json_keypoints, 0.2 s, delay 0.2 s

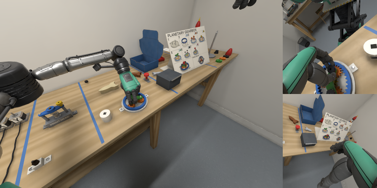R 520 -142 388, 0 1 -100, 99 16 1, 96, tips 15 -12 123, 21 106 124, 4 106 125, -13 107 122, -28 104 102. L 512 185 56, 0 1 -100, 70 71 1, 19, tips 15 -30 124, 25 -62 125, 5 -64 125, -10 -43 56, -22 -42 51. Base. Camera 204 23 386, 72 23 -66, 25 -97 -7
{"right": {"points": [519.8, -142.4, 507.5, 463.0, -150.8, 387.2, 577.6, -132.6, 387.9], "thumb": [15.0, -12.0, 123.1], "index": [21.1, 105.6, 124.2], "middle": [4.0, 106.3, 125.3], "ring": [-12.5, 106.7, 121.6], "little": [-28.1, 104.4, 102.2]}, "left": {"points": [512.5, 183.0, 175.5, 525.9, 198.5, 55.7, 498.8, 171.0, 55.4], "thumb": [15.1, -29.6, 124.0], "index": [24.6, -62.5, 125.2], "middle": [5.1, -64.0, 125.2], "ring": [-10.1, -43.4, 55.7], "little": [-22.0, -42.1, 51.0]}, "base": [0.0, 0.0, 0.000]}

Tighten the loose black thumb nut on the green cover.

{"right": {"points": [520.0, -142.1, 507.5, 463.3, -150.5, 387.2, 577.8, -132.4, 387.7]}, "left": {"points": [511.1, 183.5, 174.1, 513.4, 208.5, 54.5, 509.6, 161.7, 53.8], "thumb": [16.1, -25.3, 123.9], "index": [24.4, -68.9, 125.2], "middle": [5.0, -69.7, 125.3], "ring": [-10.2, -42.5, 57.6], "little": [-21.3, -41.1, 52.6]}, "base": [0.1, 0.0, 0.000]}
